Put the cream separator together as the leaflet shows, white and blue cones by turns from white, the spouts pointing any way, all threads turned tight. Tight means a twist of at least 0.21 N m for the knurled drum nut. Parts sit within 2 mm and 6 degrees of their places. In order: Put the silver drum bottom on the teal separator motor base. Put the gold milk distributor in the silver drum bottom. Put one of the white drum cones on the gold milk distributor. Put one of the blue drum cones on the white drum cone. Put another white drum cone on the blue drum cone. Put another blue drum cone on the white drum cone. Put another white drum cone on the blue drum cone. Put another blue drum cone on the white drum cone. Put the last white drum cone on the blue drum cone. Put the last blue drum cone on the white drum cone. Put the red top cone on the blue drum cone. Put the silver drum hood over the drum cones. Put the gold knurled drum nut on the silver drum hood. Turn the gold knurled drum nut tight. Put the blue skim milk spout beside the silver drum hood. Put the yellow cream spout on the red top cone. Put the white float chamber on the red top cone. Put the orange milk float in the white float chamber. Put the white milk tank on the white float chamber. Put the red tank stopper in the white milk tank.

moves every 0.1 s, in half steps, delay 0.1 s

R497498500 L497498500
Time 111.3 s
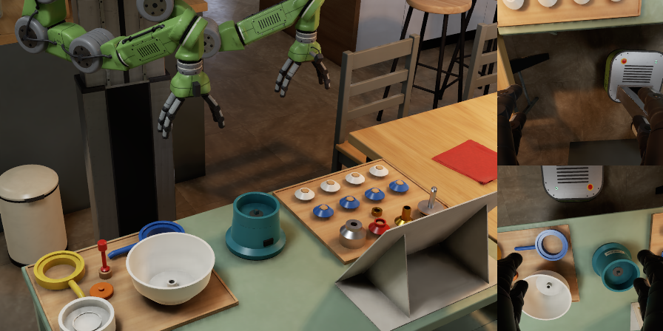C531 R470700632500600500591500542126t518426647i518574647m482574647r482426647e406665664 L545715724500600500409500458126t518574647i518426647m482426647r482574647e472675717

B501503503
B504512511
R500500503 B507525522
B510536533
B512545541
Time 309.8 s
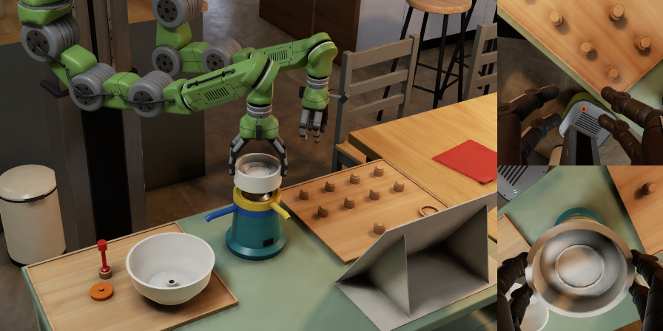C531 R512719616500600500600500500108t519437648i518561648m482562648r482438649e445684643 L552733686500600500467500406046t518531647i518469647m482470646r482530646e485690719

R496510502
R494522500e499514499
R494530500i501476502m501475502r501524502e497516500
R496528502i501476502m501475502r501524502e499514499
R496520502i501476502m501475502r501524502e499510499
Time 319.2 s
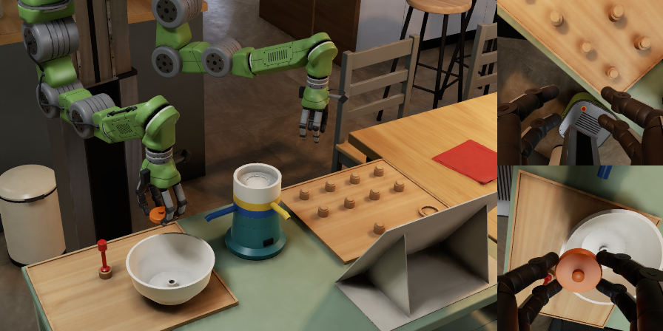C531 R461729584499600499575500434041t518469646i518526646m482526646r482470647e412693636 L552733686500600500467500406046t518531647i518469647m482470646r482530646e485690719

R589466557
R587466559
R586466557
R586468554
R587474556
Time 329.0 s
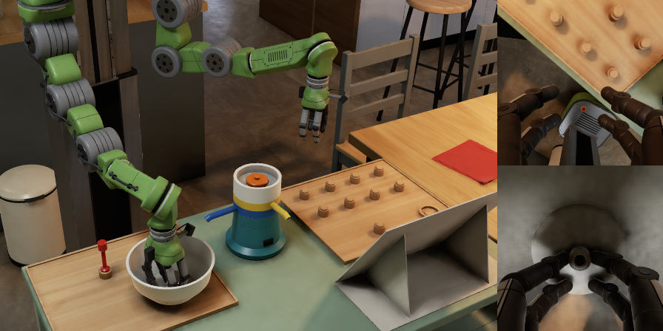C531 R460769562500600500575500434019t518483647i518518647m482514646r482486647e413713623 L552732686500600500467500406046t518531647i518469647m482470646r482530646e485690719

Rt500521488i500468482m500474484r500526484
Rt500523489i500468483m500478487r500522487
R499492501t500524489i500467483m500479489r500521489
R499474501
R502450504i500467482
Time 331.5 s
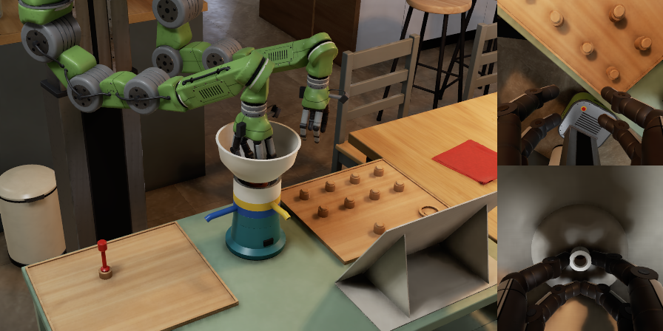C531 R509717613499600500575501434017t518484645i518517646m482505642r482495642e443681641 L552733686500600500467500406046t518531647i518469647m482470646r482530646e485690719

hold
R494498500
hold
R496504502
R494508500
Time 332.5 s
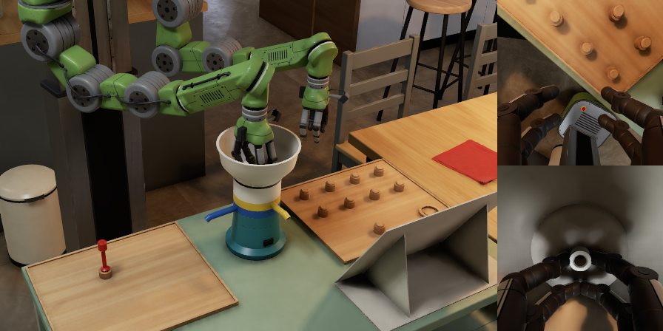C531 R509720612500600500575500434017t518484645i518517646m482505642r482495642e442684642 L552733686500600500467500405046t518531647i518469647m482470646r482530646e485690719

Re501502496
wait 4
R494498500
hold
hold
hold
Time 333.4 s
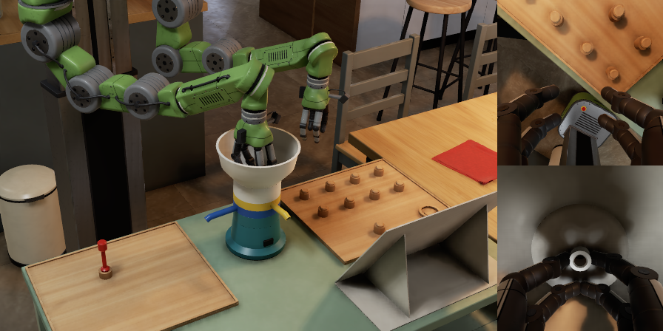C531 R509721612500600500575500434017t518484645i518517646m482505642r482495642e442685642 L552733686500600500467500405046t518531647i518469647m482470646r482530646e485690719

Rt500512495i500481492m500489494r500511494
Rt500500501i500499500m500499500r500501500e499492499 Le503502497
Rt500499500i500501500m500501500r500499500
Rt500499500i500501500m500501500r500499500
R496500499t500499499i500501500m500501500r500499500
Rt500498500i500502500m500502500r500498500
Rt500490500i500509500m500514502r500486502
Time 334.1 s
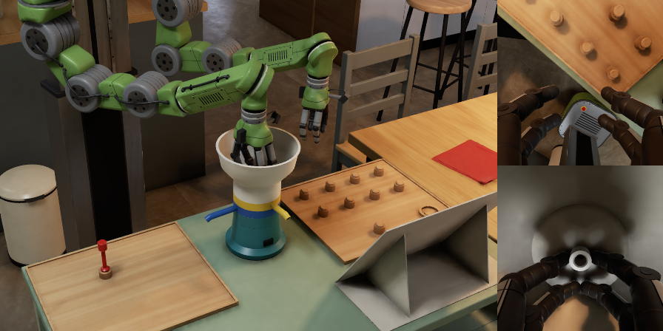C531 R509721612500600500575500434022t518481646i518519646m482508643r482492643e442684642 L552733686500600500467500406046t518531647i518469647m482470646r482530646e485690719

R497496500t500488500i500514500m500519503r500481503
R496476502t500492500i500515500m500517503r500483503
R496452502i500508500m500511501r500489501
R496428499i500500501m500505501r500495501
R493414493500498500500i500497500r500497500
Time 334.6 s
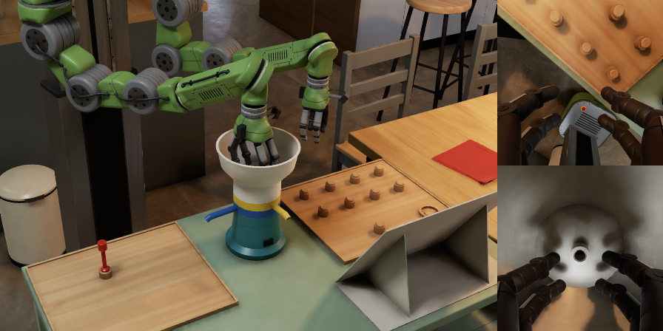C531 R509714612500600500575500434048t518470646i518534646m482528646r482472646e442676641 L552733686500600500467500406046t518531647i518469647m482470646r482530646e485690719

R485414481499494501500i500497500m500502500
R474426466497490503500i500498500m500501500r500499500
R464450445496484504500
R452474428493480505500
R439490422493478505500
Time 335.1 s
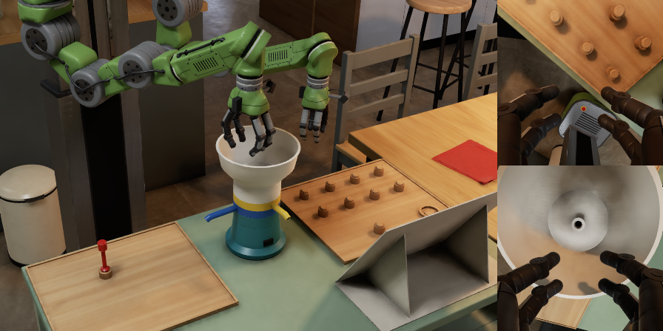C531 R503696603498600497581500442044t518470646i518530647m482530646r482470646e439661637 L552733686500600500467500406046t518531647i518469647m482470646r482530646e485690719

R430500422493476505500
R425518431493478505500
R424534441492480503500
R421546450492482503500
R419552455493484505500
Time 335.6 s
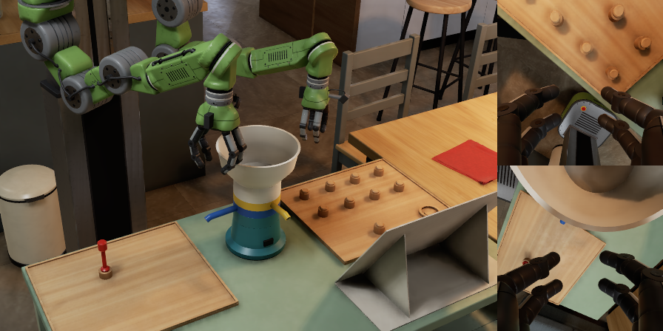C531 R482702582497599489592499461044t518470646i518530647m482530646r482470646e427668633 L552733686500600500467500405046t518531647i518469647m482470646r482530646e485690719

R415554460493484505500
R412552466494484503500
R408550473494484503500
R407550477494484503500
R404550483494486503500e444562517 Le500500497
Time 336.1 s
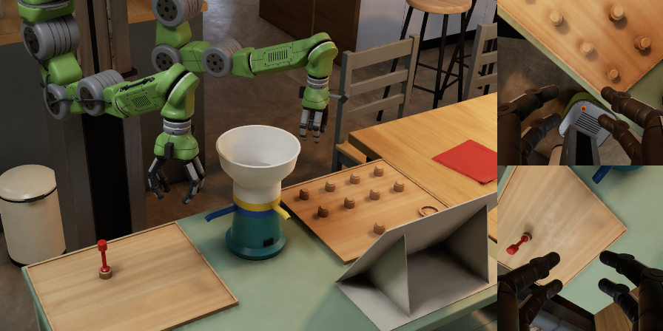C531 R461715574497599483597499475044t518470646i518530647m482530646r482470646e410684635 L552733686500600500467500406046t518531647i518469647m482470646r482530646e485690719

R405548488494486503500e447572519 Le500500497
R403548493494486503500e447572522 Le501500499
R405550497494486503500e447568528 Le500500500
R405552503494484503500e445562536
R407550507494486503500e448554539 Le503504497
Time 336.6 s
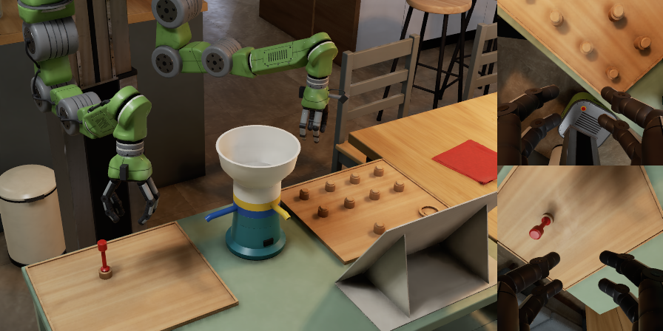C531 R435728571498597477599499489044t518470646i518530647m482530646r482470646e395702644 L552733686500600500467500405046t518531647i518469647m482470646r482530646e485690719

R425546507496488502500e459542536 Le501498499
R448542506499492501500
R470544503499496501500
R486542501
R493524502
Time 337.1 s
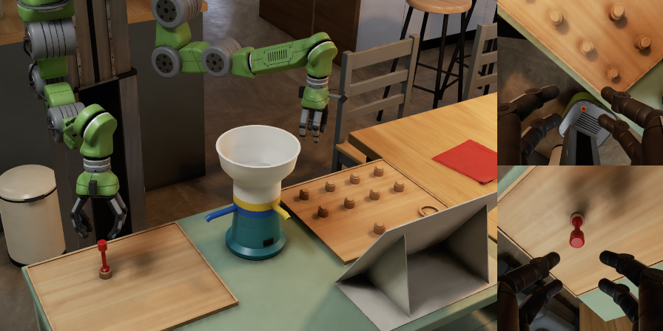C531 R421741572500597474600500497044t518470646i518530647m482530646r482470646e387712651 L552733686500600500467500405046t518531647i518469647m482470646r482530646e485690719

R497506503
hold
hold
hold
hold
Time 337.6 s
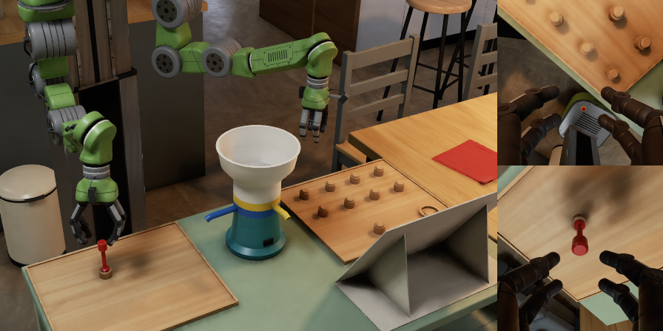C531 R420743572500597474600500497044t518470646i518530647m482530646r482470646e387712651 L552732686500600500467500406046t518531647i518469647m482470646r482530646e485690719

R500500500
hold
hold
R499498501
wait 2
R499516501t500505500i500494500m500495500r500505500
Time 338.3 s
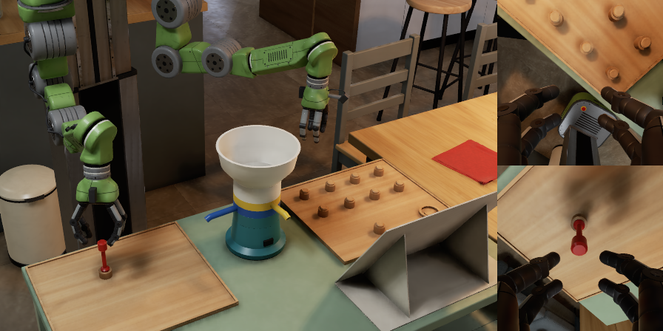C531 R420743572499597474600500497044t518470646i518530647m482530646r482470646e387712651 L552733686500600500467500406046t518531647i518469647m482470646r482530646e485690719

R497534500t500510500i500489500m500489500r500511500e496510507
R499536499t500511500i500488500m500489500r500511500
R499526501t500511500i500488500m500488500r500512500
R499512501t500501500i500497499m500498499r500502499
R499504501t500504498i500491496m500492497r500508497
